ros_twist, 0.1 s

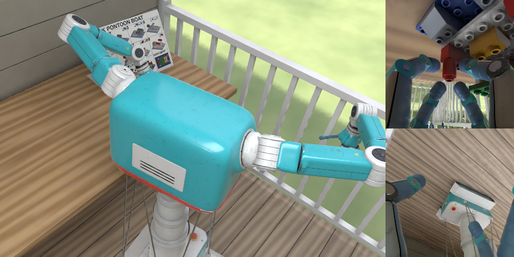R 441 -493 130, 0 1 -100, -95 31 0, 75, tips 0 -44 123, 96 0 108, 0 44 123, -96 0 109. L 387 332 73, 9 -52 -85, 58 72 -38, 25, tips 0 23 122, 24 0 123, 0 -15 120, -16 0 120. Base. Camera -756 -382 1134, 67 30 -68, 49 -87 10

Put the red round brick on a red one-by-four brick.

right_twist: {linear: {x: 0.000, y: 0.000, z: 0.000}, angular: {x: 0.00, y: 0.00, z: 0.00}}
right_gripper: {position: 0.075}
right_thumb: {thumb_x: 0.000, thumb_y: 0.000, thumb_z: 0.000}
right_index: {index_x: 0.000, index_y: 0.000, index_z: 0.000}
right_middle: {middle_x: 0.000, middle_y: 0.000, middle_z: 0.000}
right_ring: {ring_x: 0.000, ring_y: 0.000, ring_z: 0.000}
left_twist: {linear: {x: -0.003, y: -0.004, z: 0.016}, angular: {x: -0.07, y: -0.03, z: 0.00}}
left_gripper: {position: 0.036}
left_thumb: {thumb_x: 0.000, thumb_y: 0.000, thumb_z: 0.000}
left_index: {index_x: 0.000, index_y: 0.000, index_z: 0.000}
left_middle: {middle_x: 0.000, middle_y: -0.012, middle_z: 0.003}
left_ring: {ring_x: -0.019, ring_y: 0.000, ring_z: 0.003}
cmd_vel: {linear: {x: 0.000, y: 0.000}, angular: {z: 0.00}}
